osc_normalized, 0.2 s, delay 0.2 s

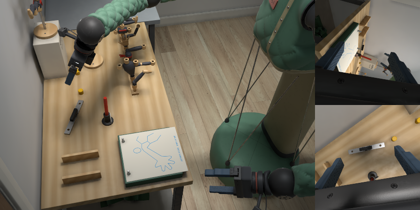R 952 63 244, 41 -16 -90, -38 -93 0, 102. L 581 546 151, 89 -37 -26, 24 -10 97, 88. Base. Camera 856 989 1071, -15 -64 -75, -98 22 1

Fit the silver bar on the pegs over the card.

[0.073, 0.021, -0.262, 0.000, 0.000, 0.000, -0.56, 0.000, 0.000, 0.000, 0.000, 0.000, 0.000, -0.60, 0.000, 0.000, 0.000]
